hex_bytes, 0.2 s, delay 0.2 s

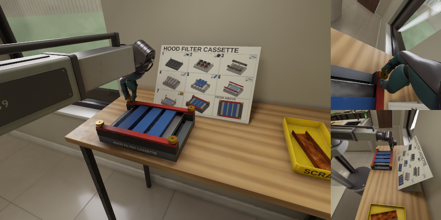R -175 340 708, 1 100 -1, -71 1 70, 21, tips 15 29 122, 24 65 123, 6 65 122, -9 30 73, -16 31 63. Base. Camera 425, -3 50 86, 100 6 0

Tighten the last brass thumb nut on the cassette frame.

8017FD7F680E818D34F0A7FC80C7F58017F37F68008008008027F87E67FF8047ED800800800
